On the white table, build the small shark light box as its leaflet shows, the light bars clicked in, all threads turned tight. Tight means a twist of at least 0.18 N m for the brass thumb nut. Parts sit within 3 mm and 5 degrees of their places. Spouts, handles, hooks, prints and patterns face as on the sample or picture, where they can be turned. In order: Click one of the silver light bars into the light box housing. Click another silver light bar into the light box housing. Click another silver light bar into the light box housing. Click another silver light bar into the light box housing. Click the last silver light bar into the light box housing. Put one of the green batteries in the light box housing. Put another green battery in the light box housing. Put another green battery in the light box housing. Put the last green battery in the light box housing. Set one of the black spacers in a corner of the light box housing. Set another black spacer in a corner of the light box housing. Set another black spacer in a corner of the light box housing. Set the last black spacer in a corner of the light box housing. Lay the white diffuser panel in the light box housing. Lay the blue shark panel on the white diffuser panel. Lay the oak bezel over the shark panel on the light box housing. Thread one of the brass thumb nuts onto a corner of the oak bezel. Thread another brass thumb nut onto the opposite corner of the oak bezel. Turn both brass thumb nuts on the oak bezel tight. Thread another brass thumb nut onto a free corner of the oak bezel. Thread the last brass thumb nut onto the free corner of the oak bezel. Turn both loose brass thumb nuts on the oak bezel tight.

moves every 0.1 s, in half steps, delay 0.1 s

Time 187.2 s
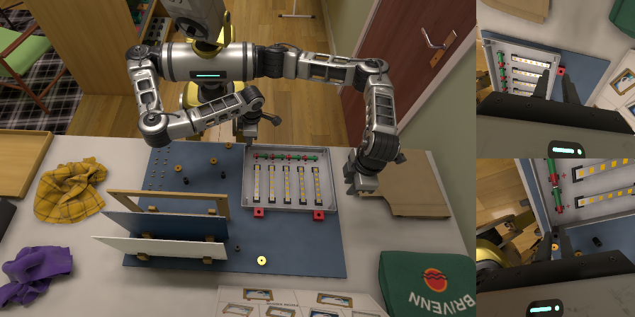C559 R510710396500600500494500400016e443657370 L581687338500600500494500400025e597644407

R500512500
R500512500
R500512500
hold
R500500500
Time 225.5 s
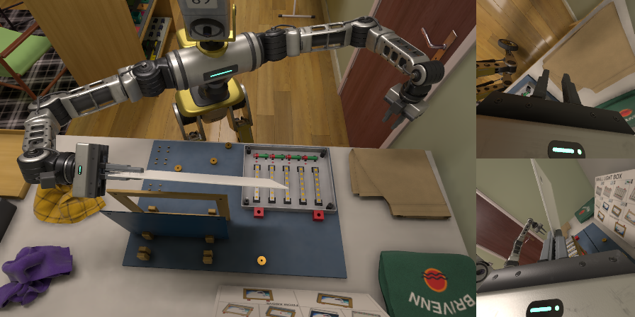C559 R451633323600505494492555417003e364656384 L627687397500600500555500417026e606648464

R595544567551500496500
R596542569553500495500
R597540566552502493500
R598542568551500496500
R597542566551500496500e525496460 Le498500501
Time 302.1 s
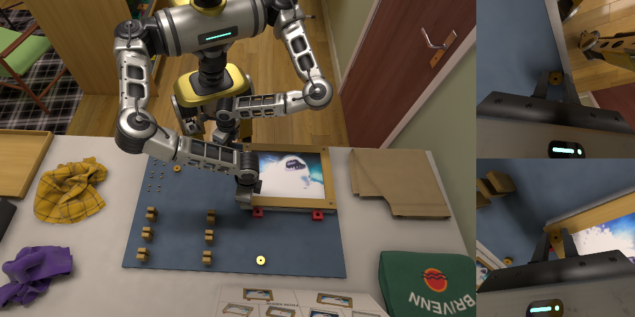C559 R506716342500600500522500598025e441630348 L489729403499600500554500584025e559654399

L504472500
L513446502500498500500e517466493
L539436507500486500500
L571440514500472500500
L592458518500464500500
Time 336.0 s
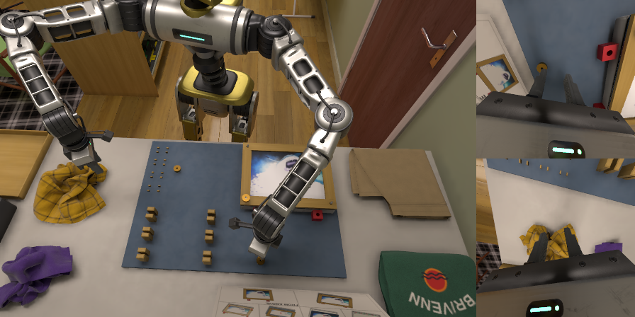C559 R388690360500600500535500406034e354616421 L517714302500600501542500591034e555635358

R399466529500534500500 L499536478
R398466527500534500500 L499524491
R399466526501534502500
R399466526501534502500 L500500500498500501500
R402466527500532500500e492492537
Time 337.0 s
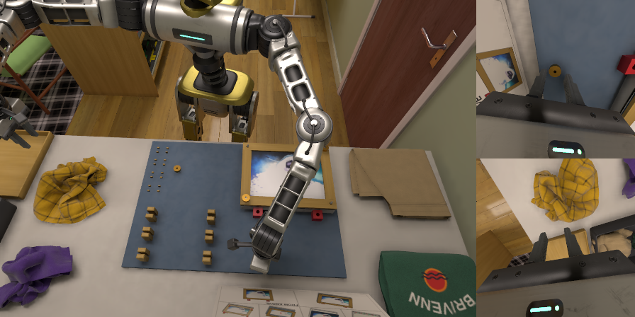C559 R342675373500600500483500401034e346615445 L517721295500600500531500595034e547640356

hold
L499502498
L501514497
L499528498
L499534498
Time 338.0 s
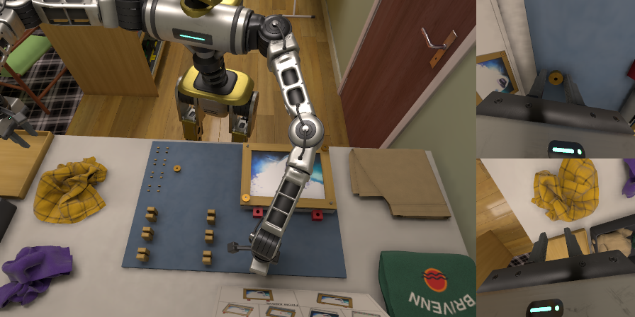C559 R342674373500600500483500401034e346615445 L517729295500600500531500595025e543644356

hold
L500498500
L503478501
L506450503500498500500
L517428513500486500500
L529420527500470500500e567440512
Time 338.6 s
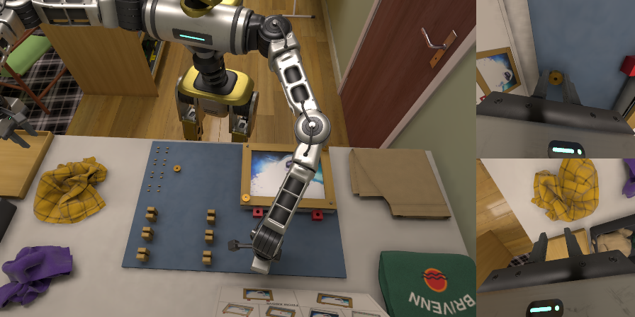C559 R342675373500600500483500401034e346615445 L518722296500600500529500596025e546641356

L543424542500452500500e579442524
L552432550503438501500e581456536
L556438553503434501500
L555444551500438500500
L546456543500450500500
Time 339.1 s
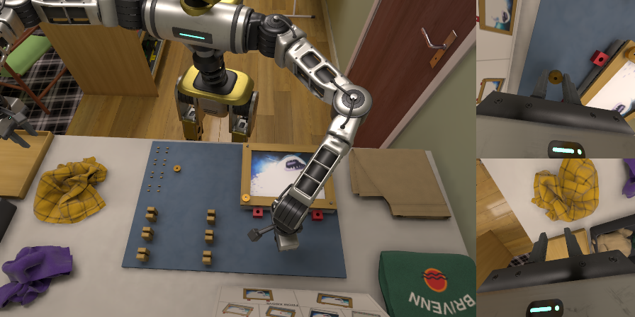C559 R342674373500600500483500401034e346614445 L530703307500600500481500598026e567628363

L531470530502464499500
L515484514502480499500
hold
hold
L500500500
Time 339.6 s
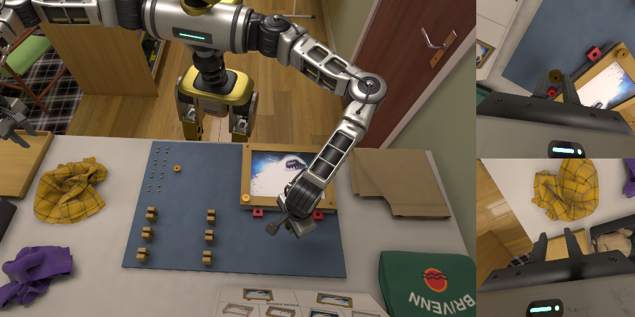C559 R342675373500600500483500401034e346614445 L536697313501600500459500591025e576625370

B500500501
B500500510
B500500526
R501500497 B500500544
R502500496 L504500500 B500500557
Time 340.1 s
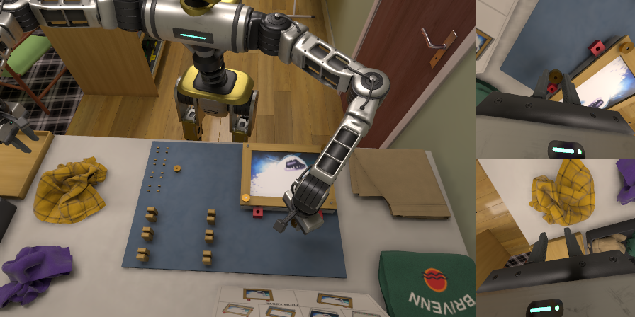C559 R348675363500600500490500401034e347614435 L546697318501600500453500588025e581625378

B500500563
L501500502 B500500563
B500500558
B500500546
L499500498 B500500530
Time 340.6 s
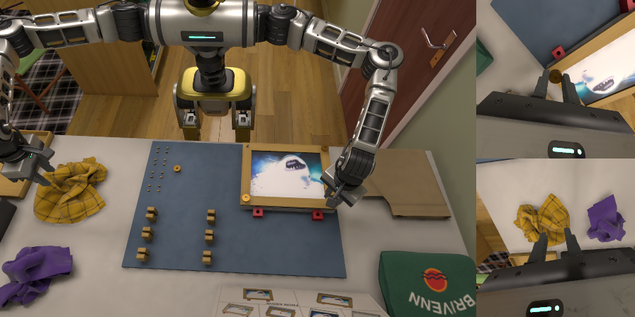C559 R369675339500600500510500401034e353614412 L572697335500600500436500577025e594625399

R498500501
R497500502 L496498498
hold
hold
hold
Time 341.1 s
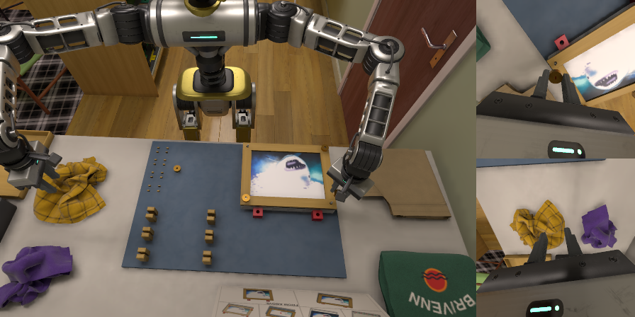C559 R373675336500600500514500401034e355614406 L576697338500600500433500575025e596625404

R500500500 L504516502
L506532506500498500500
L506538506
L502532503
L500518500
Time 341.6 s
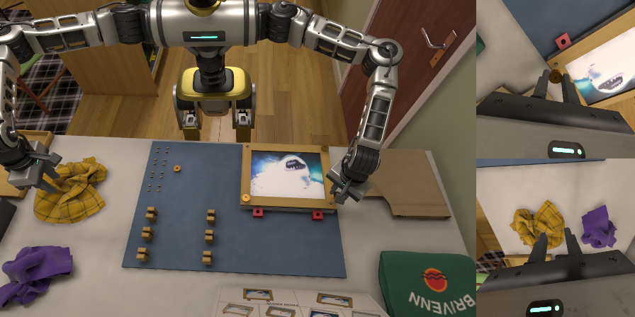C559 R373675336500600500514500401034e355614406 L577704339500600500433500574025e596627404

L500506500498500501500
hold
hold
L499510498500490500500
L499522498502480499500
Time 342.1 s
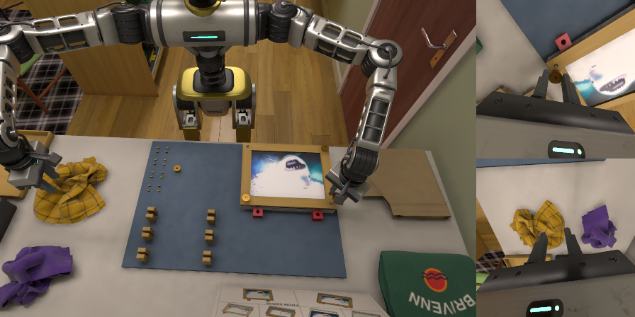C559 R373675336500600500514500401034e355614406 L577705339500600500432500573025e596628405

L499532498502474499500
L499534498500472500500
L499528498500478500500
L499520498500486500500
L499516498500492500500
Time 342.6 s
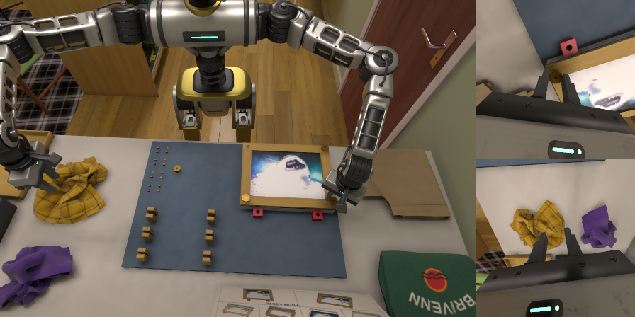C559 R373675336500600500514500401034e355614406 L576713338500600501418500557025e594631402

L498516501
L499522503
L499526503
L499528503
hold
hold
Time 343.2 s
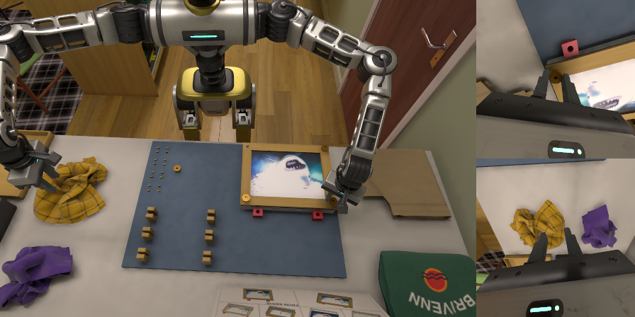C559 R373675337500600500514500401034e355614406 L576713338500600500416500555025e594631402

L499526503
L499522503
L500516504
L501510506
L501508506
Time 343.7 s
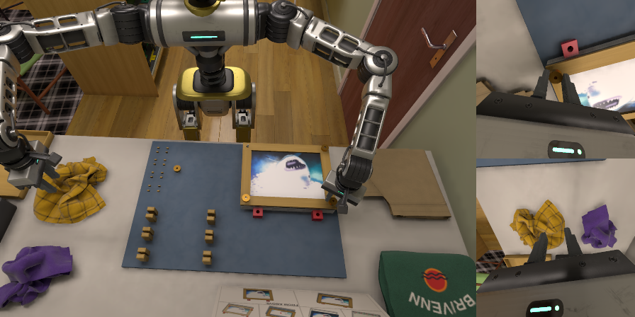C559 R373675336500600500514500401034e355614406 L576713338500600500416500555025e594631402

hold
L500506504
hold
L503508505
L502508503
L499508503
hold
L500506504
hold
L500508504
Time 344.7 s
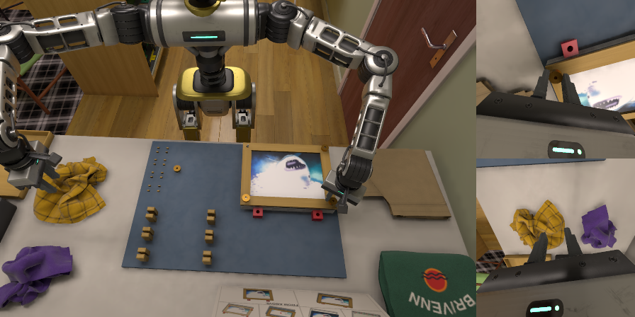C559 R373675336500600500514500401034e355614406 L576713338500600500416500555025e594631402

L501508506
L503506505
L504508502
L505508501
hold
L506506499
L505506497
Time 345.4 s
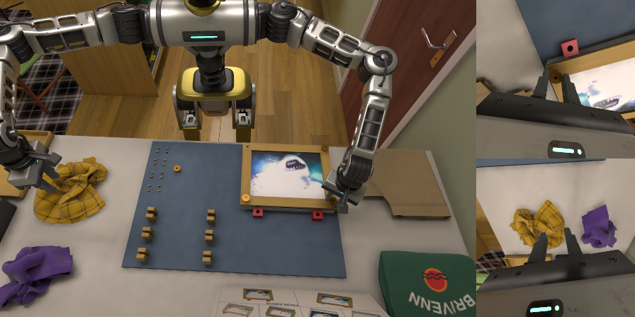C559 R373675336500600500514500401034e355614406 L577713338500600500417500555025e594631402

L501508497
L498506497
L495506499
L493506500
L491506501
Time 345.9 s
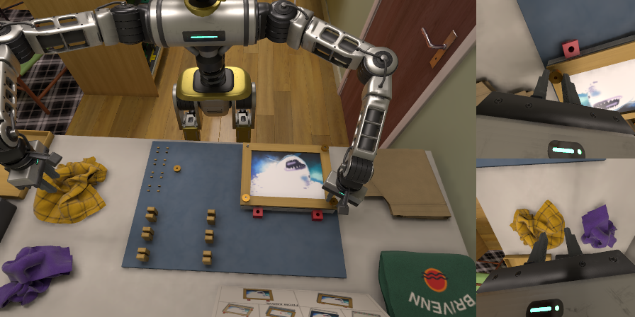C559 R373675336500600500514500401034e355614406 L577713338500600501416500555025e594631402

L492506502
L494506506
L498506508
L501506509
L504506507
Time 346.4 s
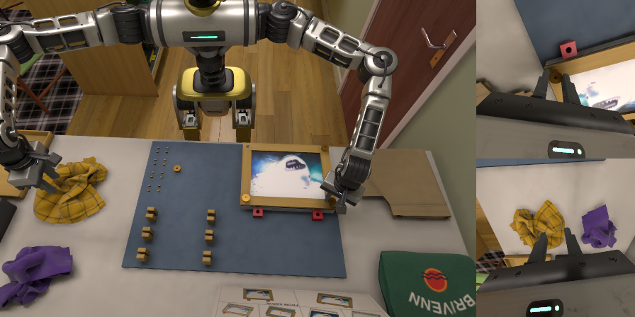C559 R373675336500600500514500401034e355614406 L576713338500600500417500555025e594631402

L504506507
L507508508
L507508508
L508508507
L509508504
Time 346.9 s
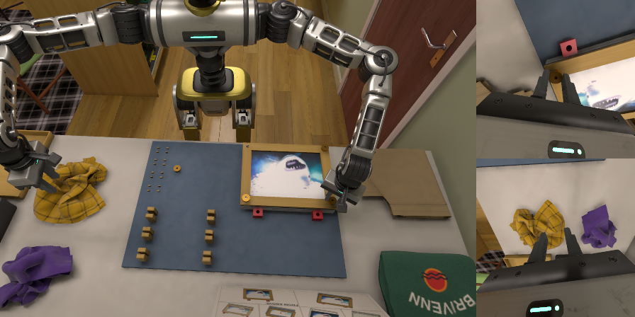C559 R373675336500600500514500401034e355614406 L576713339500600500417500555025e595631403

L508506502
L502504503
L499502503
L499504503498500501500
L501506502497500502500
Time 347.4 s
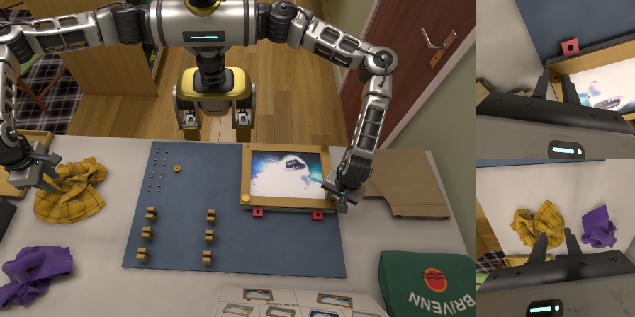C559 R373675336500600500514500401034e355614406 L577714339500600500417500555025e595631403

L500506500497500502500
L500506500497500499500
L499506498496500500500
L499506498
L498508497497502502500
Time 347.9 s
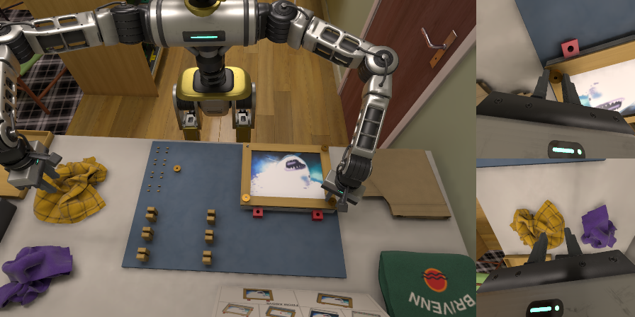C559 R373674336500600500514500401034e355614406 L577715339499600497416500555025e595632404

hold
L499508498497500502500
L499506498
hold
hold
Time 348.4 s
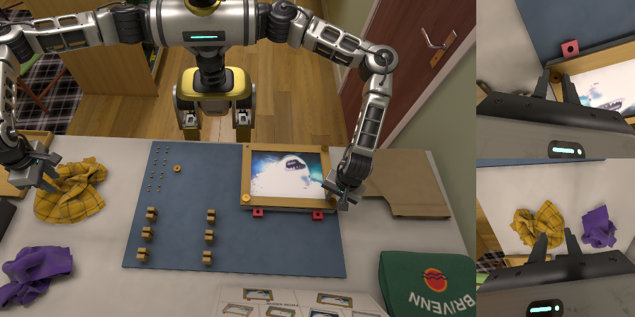C559 R373675336500600500514500401034e355614406 L577715339498600495416501555025e596632405

L500500500500500500500
hold
hold
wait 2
L501504502505500497500
L502504503510500494500
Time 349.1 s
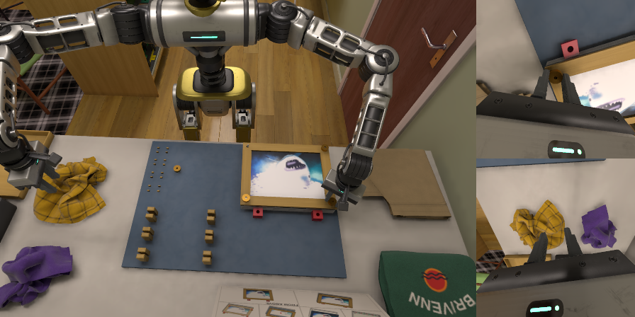C559 R373674336500600500514500401034e355614406 L577715339498600496416500555025e596632405

hold
hold
hold
R520512511500488500500
R539524524500472500500
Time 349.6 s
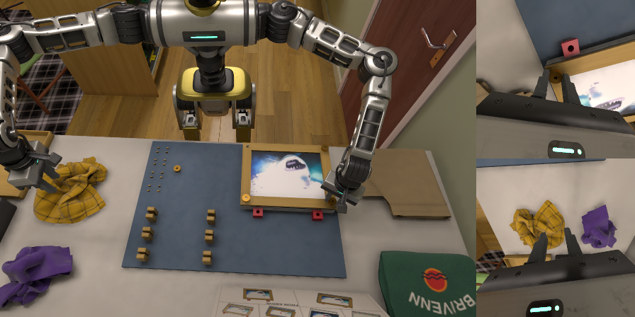C559 R373675336500600500514500401034e355614406 L577715339500600499416500555025e595632403

R558534536500460500500
R571540542500452500500
R578544547500448500500
R580546546500448500500
R578546547500448500500
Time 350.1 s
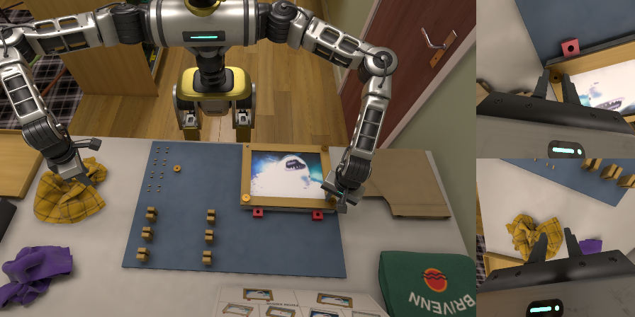C559 R391685347500600500553500415034e354617407 L577715339500600499416500555025e595632403

R577544545502448499500e510500481
R577544545502448499500
R577544545500448500500
R578544547500448500500
R577544545499450498500
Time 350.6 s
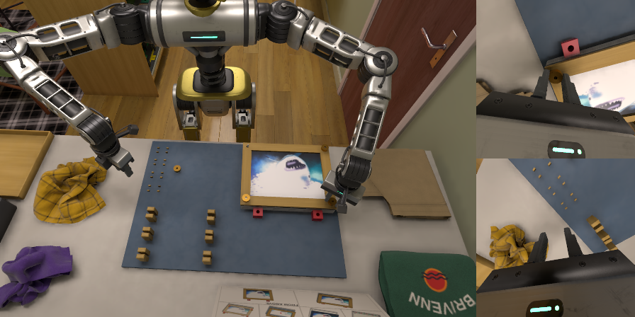C559 R414698360499600500589501454034e358619399 L577715339500600499416500555025e595632403

R577544545501448497500
R578544547502448499503
R578546547500448500500e553520439
R575546545500448500500e561520441
R567546540500452500500
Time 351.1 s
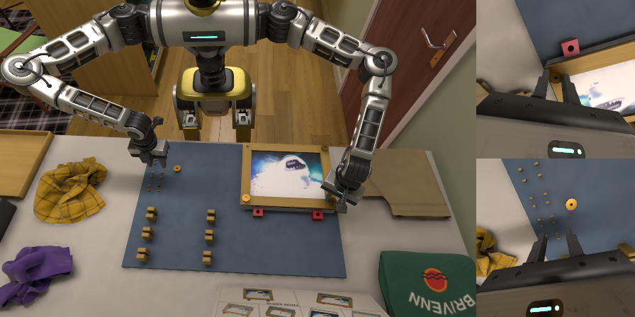C559 R433709371500600500600500497037e367623387 L577715339500600499416500555025e595632403

R556548532500460500500
R535546521499476498500
R517540509
R506524503
hold
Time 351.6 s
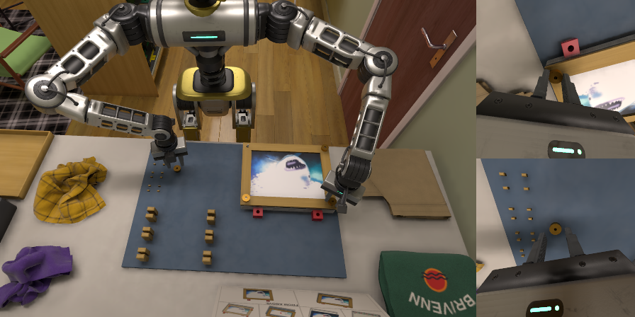C559 R443721377500600500598500521037e380632377 L577715339500600499416500555025e595632403

hold
hold
R497514499
R496530500
R496534500
R500528500
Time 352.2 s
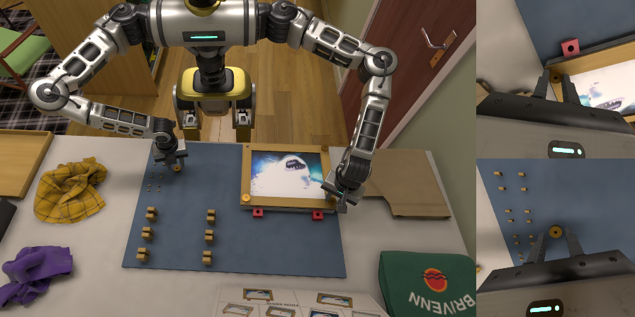C559 R443725377500600500598500521037e380634378 L577715339500600499416500555025e595632403

R500518500
R500508500501500502464
R500502500
hold
hold
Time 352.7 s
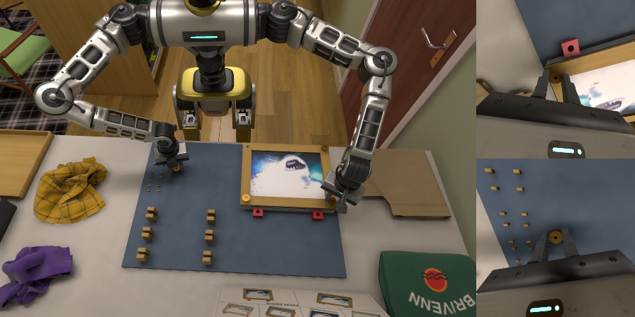C559 R442729377499600500598500521026e381636377 L577715339500600499416500555025e595632403

R502496499
R504474500
R511448503500498500500
R536434509500482500500
R566436517500464500500e554464466
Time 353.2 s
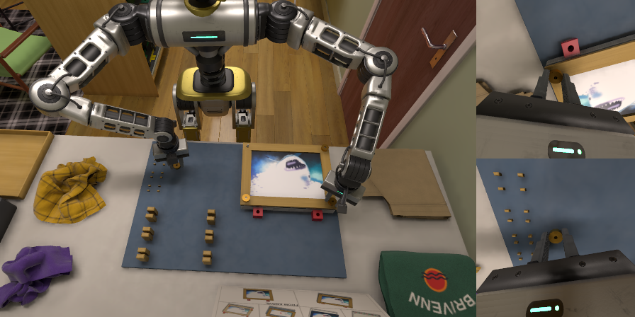C559 R446720378500600500597500526026e382631376 L577715339500600499416500555025e595632403

R589450525500452500500
R598466529502446499500
R602474528502444499500
R601476527500446500500
R601476527500446500500
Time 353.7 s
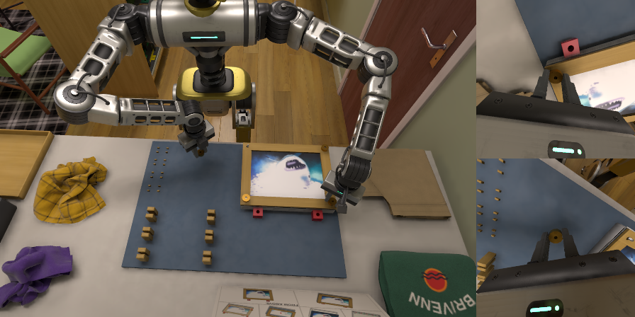C559 R469710384500600501577500564026e402627367 L577715339500600499416500555025e595632403

R602478528499446498500
R602476528501446497500
R601476527502444499500
R598480526500442500500
R589486525499444498500
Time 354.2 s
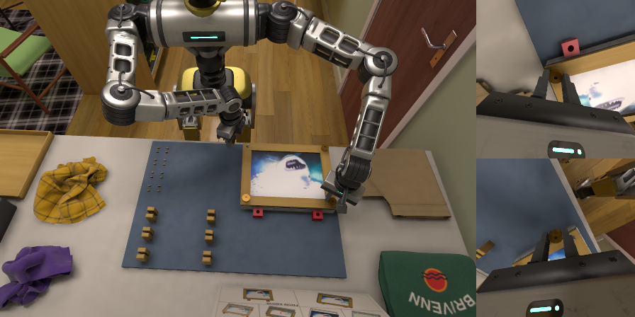C559 R496704392499600501535499594026e430626366 L577715339500600499416500555025e595632403

R567500519499462498500
R541512511500484500500
R519512505500496500500
hold
hold
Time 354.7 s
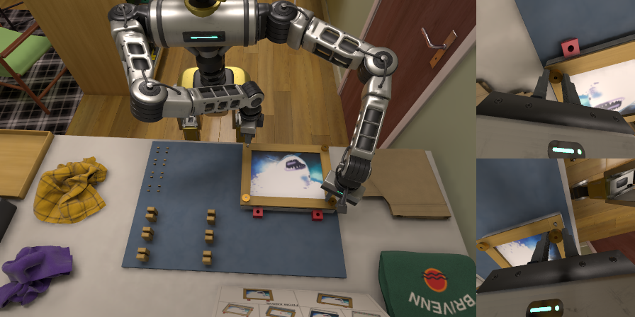C559 R509705395499600500512500599026e445628369 L577715339500600499416500555025e595632403

hold
R500510500500488500500
R500522500499476498500
R500530500499466498500
R500532500500462500500
